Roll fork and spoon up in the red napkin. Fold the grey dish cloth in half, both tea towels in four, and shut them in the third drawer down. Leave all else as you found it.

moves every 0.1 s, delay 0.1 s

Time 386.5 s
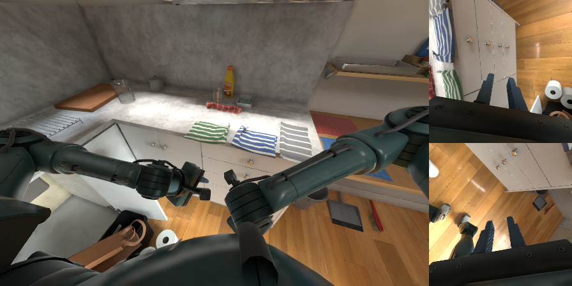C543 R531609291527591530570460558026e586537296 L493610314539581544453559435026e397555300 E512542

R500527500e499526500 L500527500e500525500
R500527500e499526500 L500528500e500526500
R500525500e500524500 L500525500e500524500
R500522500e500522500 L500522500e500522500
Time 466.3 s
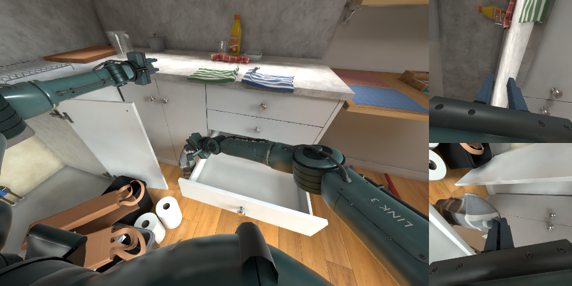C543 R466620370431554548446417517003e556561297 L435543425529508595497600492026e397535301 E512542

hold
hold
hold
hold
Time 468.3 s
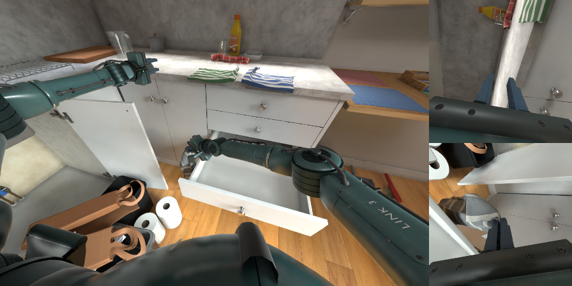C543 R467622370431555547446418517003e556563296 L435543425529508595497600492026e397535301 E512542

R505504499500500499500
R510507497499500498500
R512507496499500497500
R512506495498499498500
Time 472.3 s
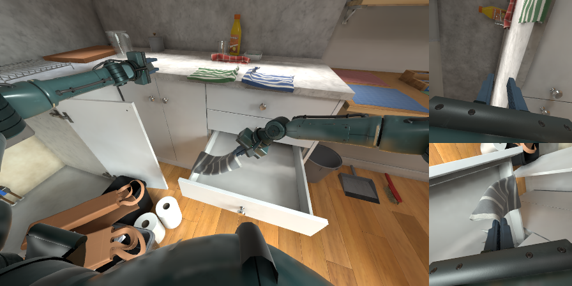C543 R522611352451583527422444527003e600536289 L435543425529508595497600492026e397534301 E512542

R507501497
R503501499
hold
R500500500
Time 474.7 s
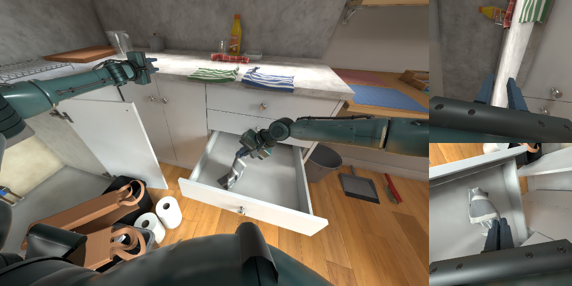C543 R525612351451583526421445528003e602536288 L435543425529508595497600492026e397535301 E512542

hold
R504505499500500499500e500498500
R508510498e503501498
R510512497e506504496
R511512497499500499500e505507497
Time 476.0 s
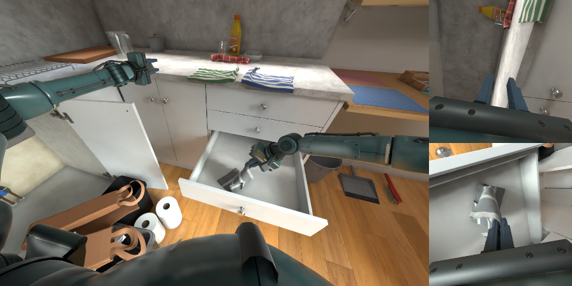C543 R537626348454585525420448530003e607543285 L435544425529508595497600492026e397535301 E512542

R513514496500500499500
R514515496
R514515496
R514515496499501499500
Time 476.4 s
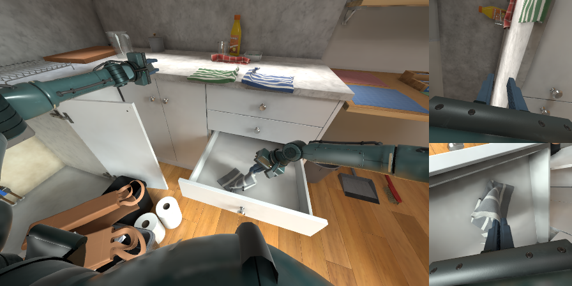C543 R542632346454585525420448529003e609546283 L435544425529508595497600492026e397535301 E512542

R515515495e504505496
R515516495e505507494
R515516495e505509494
R515516495
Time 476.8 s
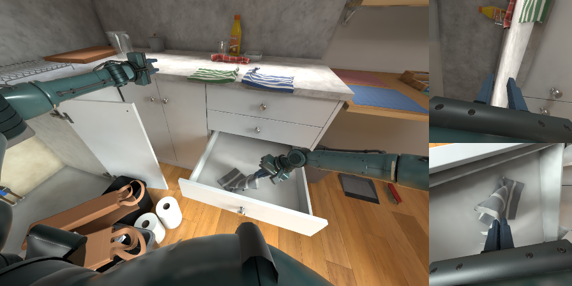C543 R549639344455586525420449531003e612550280 L435544425529508595497600492026e397535301 E512542

R515515495
R515514496
R515515495499501499500
R514515495
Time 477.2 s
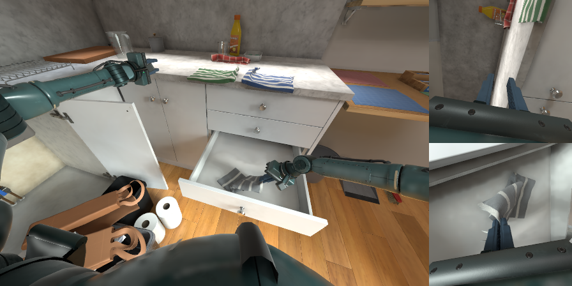C543 R555645343455586525420449531003e614554277 L435544425529508595497600492026e397535301 E512542

R514514496
R514513496
R514513495
R513513496
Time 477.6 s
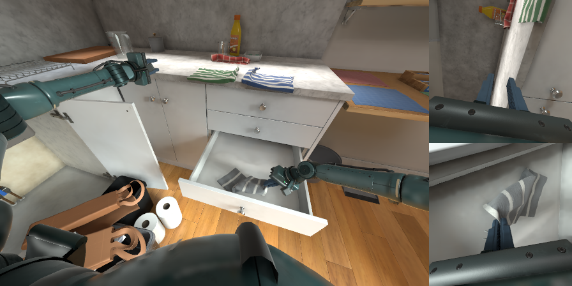C543 R561651341456586524420450532003e616559274 L435544425529508595497600492026e397535301 E512542

R512512496500501500500
R512512496
R512511496e502506495
R512512496e501506496
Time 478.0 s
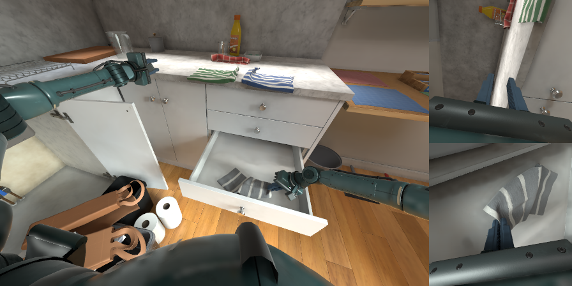C543 R566656339456586525420449532003e617563271 L435543425529508595497600492026e397535301 E512542

R512511496e501506496
R511511497499501500500
R511510497
R510510496
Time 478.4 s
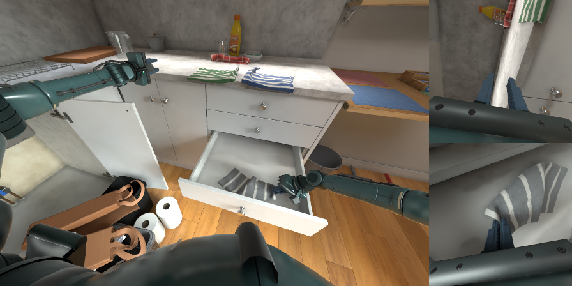C543 R571661338456586524420450533003e617565270 L435543425529508595497600492026e397535301 E512542

R507506498
hold
hold
hold
R500499500499500499500
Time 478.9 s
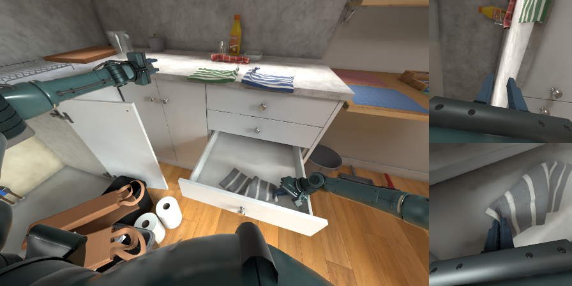C543 R573663337456586525420450533003e617567268 L435543425529508595497600492026e397535301 E512542

R502498499498501496500
R503498499497501493500
R505498498496501492500
R505498497495502492500
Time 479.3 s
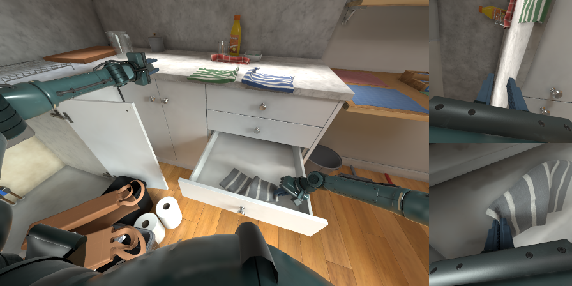C543 R574662337462590522417456535003e617563271 L435543425529508595497600492026e397535301 E512542

R506498497495502492500
R507498497496502492500
R508498497496502492500
R506499498497502494500
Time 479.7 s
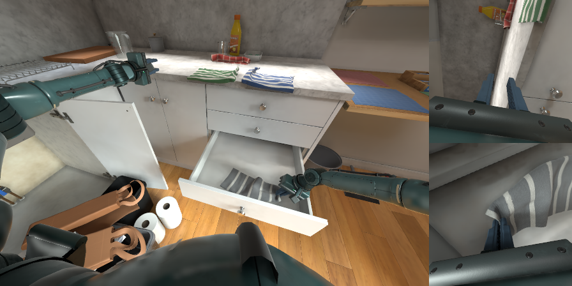C543 R577661336472594518414467540003e616559274 L435543425529508595497600492026e397535301 E512542

R505499498498502497500
R506500498498503499500
R507500498498503499500
R506500498499502499500
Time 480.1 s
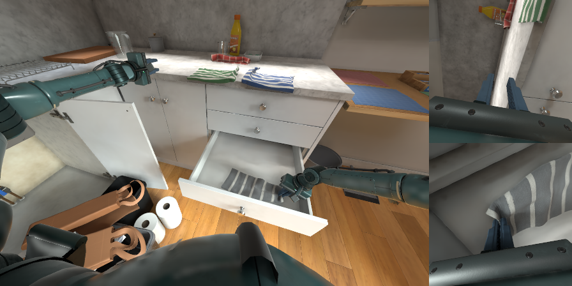C543 R579661335478596516414473543003e615557275 L435543425529508595497600492026e397535301 E512542

R506499498499502499500
R506499497499502499500
R506500498499502499500
R506500498499502499500
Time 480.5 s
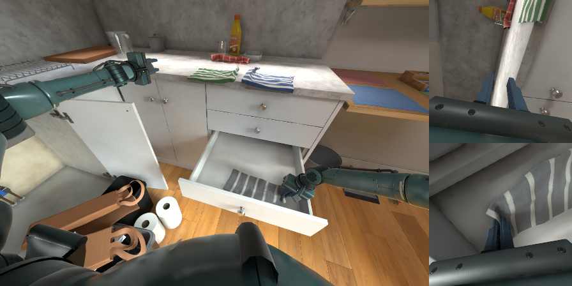C543 R582660334480597515415475547003e616556275 L435543425529508595497600492026e397535301 E512542

R506500498498502499500
R506500498
R506500498499502499500
R506500498
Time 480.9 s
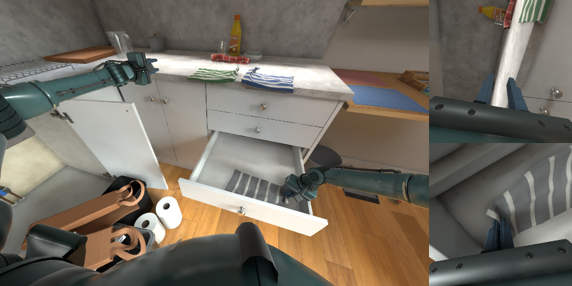C543 R585660333481597514416477549003e617556274 L435543425529508595497600492026e397535301 E512542

R505499498499502499500
R506500498
R506500498499501499500
R506500498499502499500
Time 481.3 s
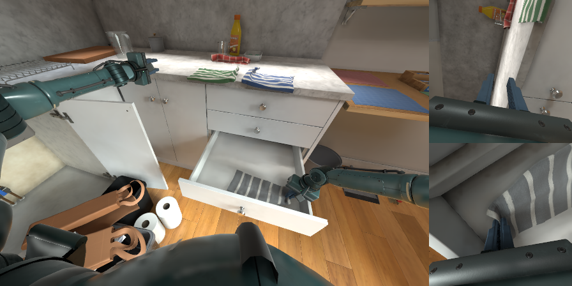C543 R587660332483598513417478551003e617555273 L435543425529508595497600492026e397535301 E512542

R505500498
R505500498499501500500
hold
hold
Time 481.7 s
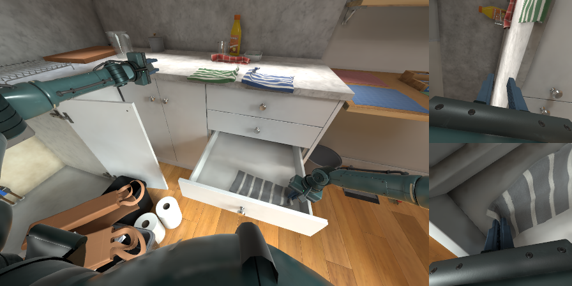C543 R589660332484598512418480553003e618555273 L435543425529508595497600492026e397535301 E512542

hold
hold
R500500500500500500523
hold
hold
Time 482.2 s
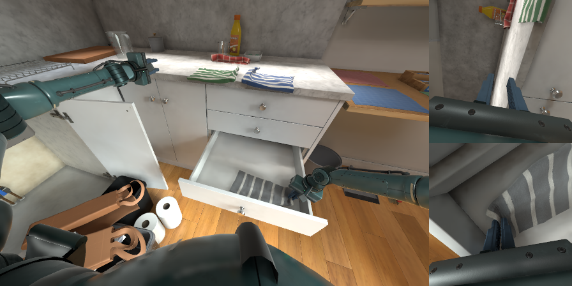C543 R590660332484598512418480553010e618555273 L435543425529508595497600492026e397535301 E512542

hold
hold
hold
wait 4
R499492500500501500500
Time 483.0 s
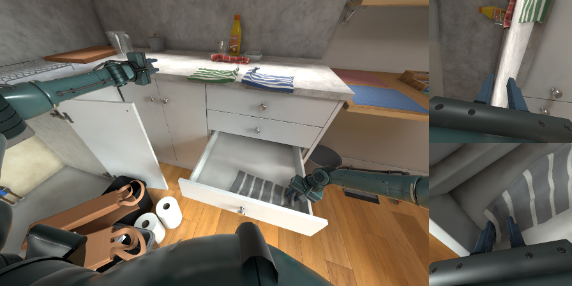C543 R590660332484598512418480553026e618555273 L435543425529508595497600492026e397535301 E512542

R499484500e506493495
R499479501500502499500e508492492
R497478502501503499500
R495474503502506499500
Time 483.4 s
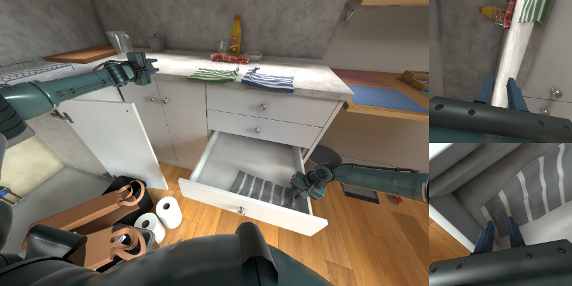C543 R589654332485598513419480555026e620553271 L435543425529508595497600492026e397535301 E512542

R492472504503509499500
R488470507504511498500
R484469509504512498500
R481468511505513498500
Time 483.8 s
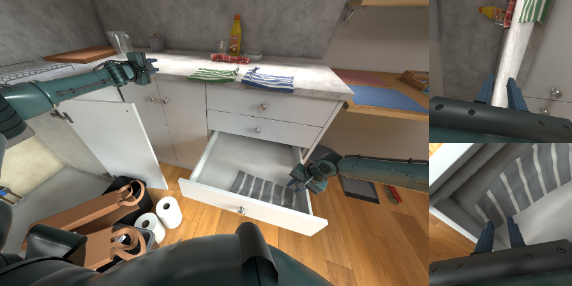C543 R584640335490597521428479566026e622544270 L435543425529508595497600492026e397535301 E512542

R481468511506514498500e495481507
R481469512509514499500e496482505
R482471512510514500500
R484474511510514500500
